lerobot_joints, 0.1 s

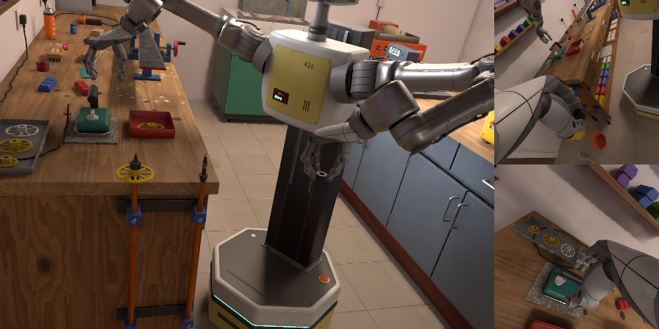R joints 94 82 -76 106 -107 92 -96, 595 -354 1054, -1 1 -100, 74 -67 -2, 57, tips 13 14 134, 25 87 136, 6 87 136, -11 87 131. L joints 107 96 -118 102 -34 61 98, 499 346 1012, 0 0 -100, -10 99 0, 18, tips 16 -33 133, 25 -67 135, 7 -69 136, -11 -63 131. Torso joints 634. Base. Camera 1332 740 1450, -72 -53 -44, -64 76 14
{"right_j1.pos": 94.3, "right_j2.pos": 81.9, "right_j3.pos": -76.3, "right_j4.pos": 105.7, "right_j5.pos": -106.7, "right_j6.pos": 91.7, "right_j7.pos": -95.5, "right_grip.pos": 55, "right_thumb_x.pos": 12.6, "right_thumb_y.pos": 14.3, "right_thumb_z.pos": 134.2, "right_index_x.pos": 24.5, "right_index_y.pos": 86.8, "right_index_z.pos": 135.6, "right_middle_x.pos": 6.3, "right_middle_y.pos": 87.3, "right_middle_z.pos": 135.6, "right_ring_x.pos": -11.2, "right_ring_y.pos": 87.4, "right_ring_z.pos": 131.5, "left_j1.pos": 106.6, "left_j2.pos": 95.8, "left_j3.pos": -117.7, "left_j4.pos": 102.4, "left_j5.pos": -33.9, "left_j6.pos": 60.8, "left_j7.pos": 98.3, "left_grip.pos": 17, "left_thumb_x.pos": 15.8, "left_thumb_y.pos": -33.5, "left_thumb_z.pos": 133.4, "left_index_x.pos": 25.1, "left_index_y.pos": -66.7, "left_index_z.pos": 135.1, "left_middle_x.pos": 6.5, "left_middle_y.pos": -68.5, "left_middle_z.pos": 135.5, "left_ring_x.pos": -10.9, "left_ring_y.pos": -62.6, "left_ring_z.pos": 131.5, "t1.pos": 633.6, "forward.pos": 0.0, "left.pos": 0.0, "turn_left.pos": 0.0}

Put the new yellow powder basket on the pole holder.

{"right_j1.pos": 93.4, "right_j2.pos": 77.9, "right_j3.pos": -77.4, "right_j4.pos": 94.9, "right_j5.pos": -108.4, "right_j6.pos": 86.2, "right_j7.pos": -103.5, "right_grip.pos": 55, "right_thumb_x.pos": 12.2, "right_thumb_y.pos": 13.9, "right_thumb_z.pos": 134.1, "right_index_x.pos": 24.5, "right_index_y.pos": 86.9, "right_index_z.pos": 135.6, "right_middle_x.pos": 6.2, "right_middle_y.pos": 87.4, "right_middle_z.pos": 135.6, "right_ring_x.pos": -11.2, "right_ring_y.pos": 87.1, "right_ring_z.pos": 131.4, "left_j1.pos": 106.5, "left_j2.pos": 95.8, "left_j3.pos": -117.7, "left_j4.pos": 102.4, "left_j5.pos": -33.9, "left_j6.pos": 60.7, "left_j7.pos": 98.2, "left_grip.pos": 3, "left_thumb_x.pos": 7.8, "left_thumb_y.pos": -51.5, "left_thumb_z.pos": 127.4, "left_index_x.pos": 24.0, "left_index_y.pos": -56.8, "left_index_z.pos": 132.1, "left_middle_x.pos": 6.5, "left_middle_y.pos": -60.9, "left_middle_z.pos": 132.9, "left_ring_x.pos": -10.9, "left_ring_y.pos": -62.5, "left_ring_z.pos": 131.5, "t1.pos": 634.2, "forward.pos": 0.0, "left.pos": 0.0, "turn_left.pos": 0.0}
